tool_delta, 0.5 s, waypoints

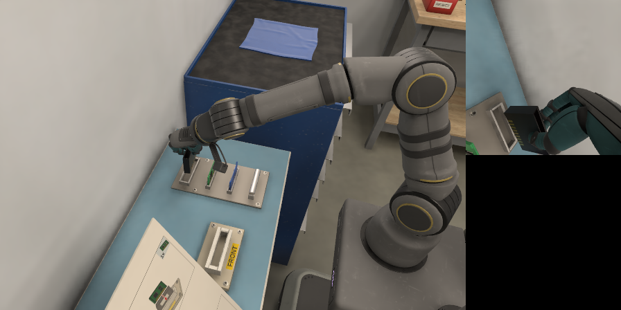R -83 566 550, 7 90 43, -99 1 14, 10, tips 12 25 104, 18 47 105, 3 48 105. Camera 662, 3 72 69, 100 -4 0

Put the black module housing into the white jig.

R536473472473499430490t502520493i499488494m500494497
